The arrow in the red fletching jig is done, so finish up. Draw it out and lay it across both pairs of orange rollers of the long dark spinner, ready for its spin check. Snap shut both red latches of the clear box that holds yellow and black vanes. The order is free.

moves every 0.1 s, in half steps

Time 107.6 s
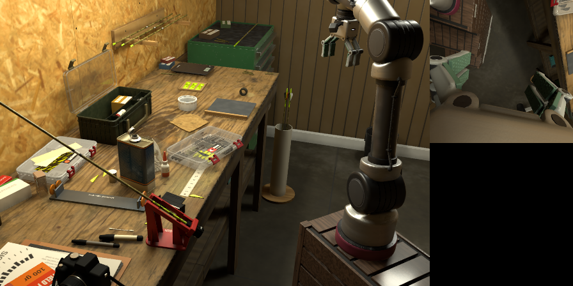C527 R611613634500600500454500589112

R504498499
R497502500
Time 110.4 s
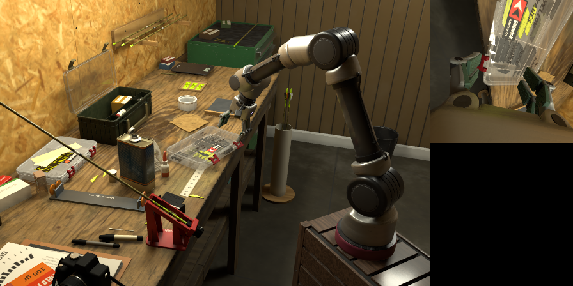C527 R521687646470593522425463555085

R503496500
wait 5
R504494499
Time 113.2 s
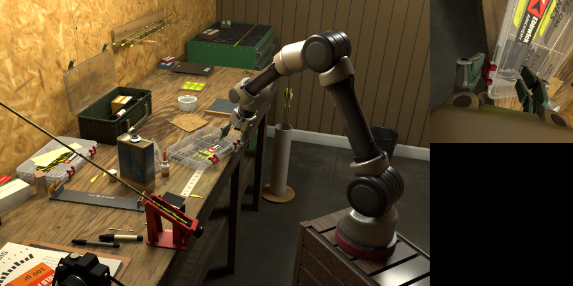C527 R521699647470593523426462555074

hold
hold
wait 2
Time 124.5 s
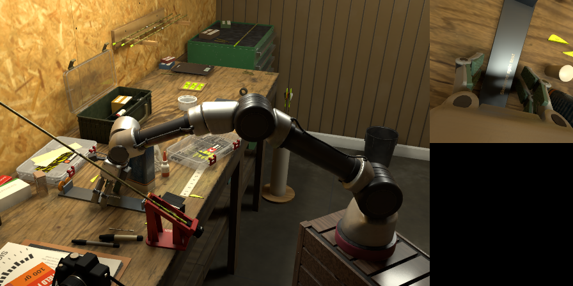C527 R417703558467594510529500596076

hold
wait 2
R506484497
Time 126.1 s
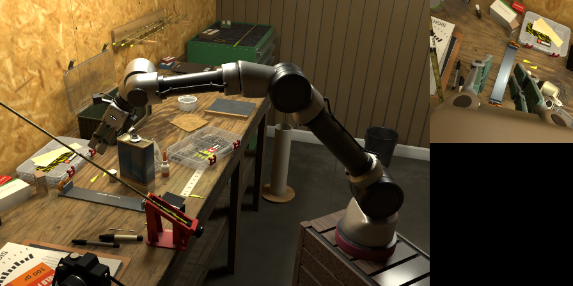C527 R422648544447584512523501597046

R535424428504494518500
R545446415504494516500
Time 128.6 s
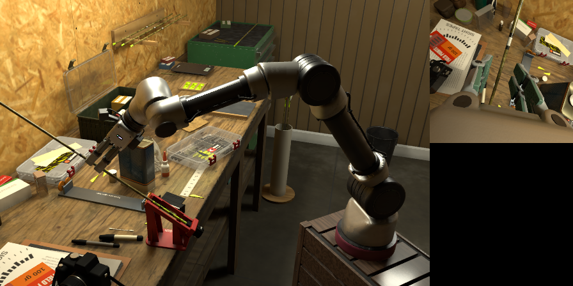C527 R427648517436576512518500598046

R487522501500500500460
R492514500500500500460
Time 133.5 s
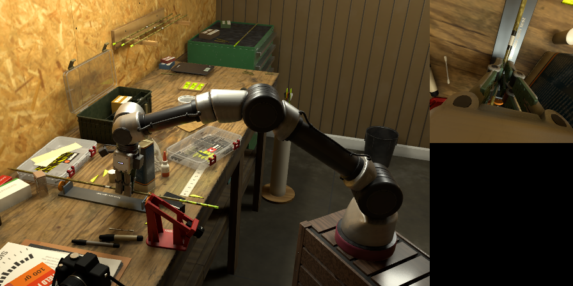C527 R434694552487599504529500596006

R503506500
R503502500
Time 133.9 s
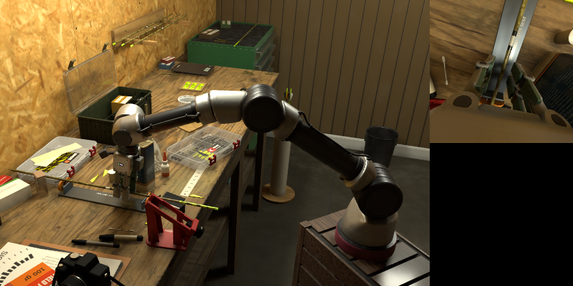C527 R434696553487599504529500596036

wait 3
R504484499
R506466497
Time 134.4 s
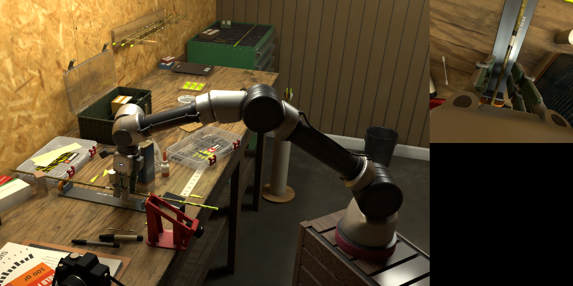C527 R434695553487599504529500596036

R511436494
R514414491500500500508
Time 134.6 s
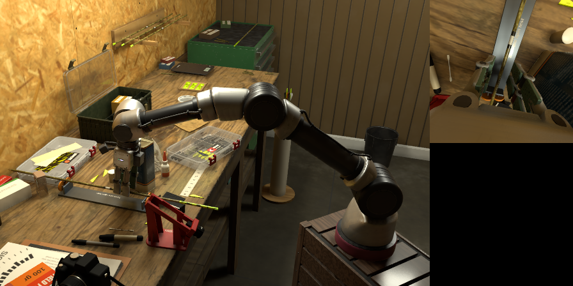C527 R434690552487599504529500596036

R521398484
R525392475500500500530
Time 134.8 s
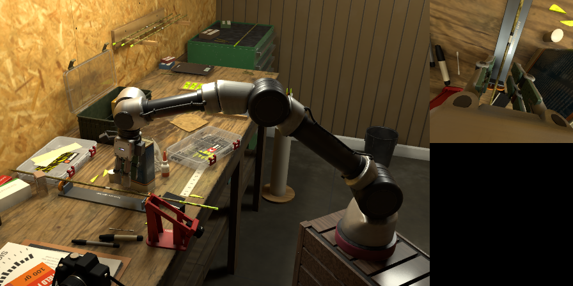C527 R436682551487599504529500596036

R528388466
R528390463500500500540
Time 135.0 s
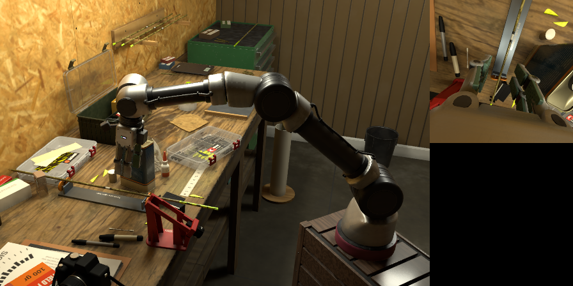C527 R438671548487599504529500596049

R524398465499500499539
R520408469499500499534
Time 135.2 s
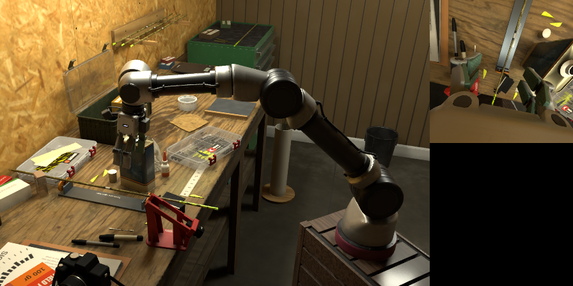C527 R441658544487599504529500596093

R514434477
R510456484
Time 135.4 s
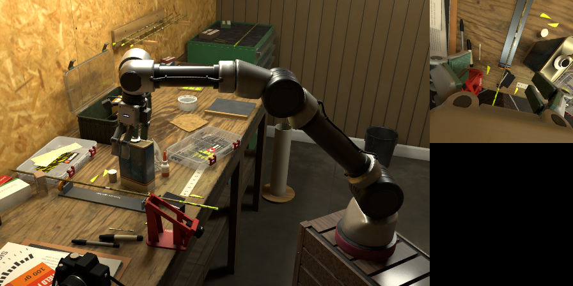C527 R443650542487599503529500596112

R506478492
hold
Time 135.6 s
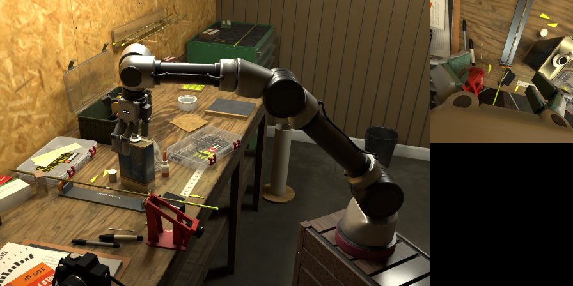C527 R443648541488599503529500596112

hold
hold
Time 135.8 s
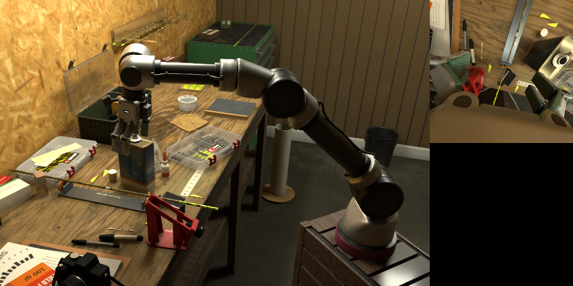C527 R443648541488599503529500596112

hold
hold
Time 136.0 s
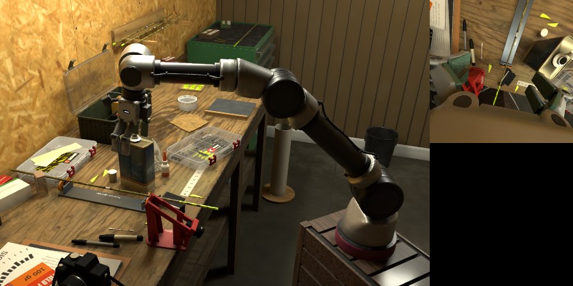C527 R443648541488599503529500596112

hold
hold
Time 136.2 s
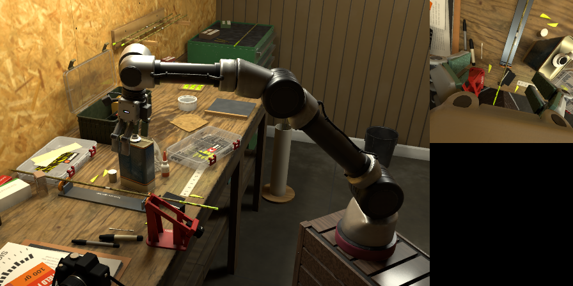C527 R443648541488599503529500596112

hold
hold
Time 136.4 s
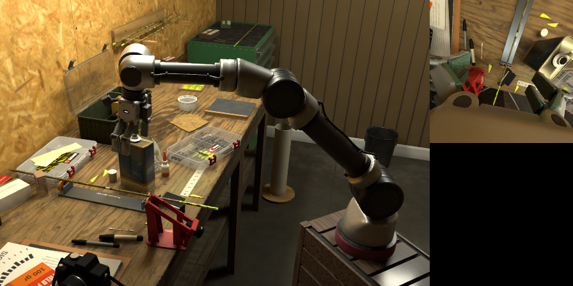C527 R443648541488599503529500596112

done
